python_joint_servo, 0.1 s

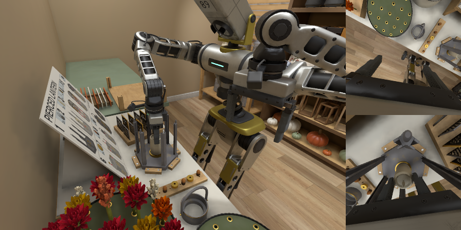R joints 104 8 -115 93 -76 67 -83, 410 14 104, 0 0 -100, -30 -95 0, 49. L joints 149 80 -119 120 -67 111 -126, 306 352 312, 0 1 -100, 22 -98 -1, 110. Torso joints 424. Base. Camera 654 588 546, -43 -76 -48, -87 49 0
right.servo_j([1.823, 0.133, -2.015, 1.621, -1.321, 1.162, -1.456])
right.gripper.move(0.049)
left.servo_j([2.600, 1.399, -2.074, 2.087, -1.170, 1.937, -2.205])
left.gripper.move(0.110)
torso.move(0.424)
base.move(0.000, 0.000, 0.000)

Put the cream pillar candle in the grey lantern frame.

right.servo_j([1.813, 0.130, -2.021, 1.618, -1.329, 1.155, -1.454])
right.gripper.move(0.043)
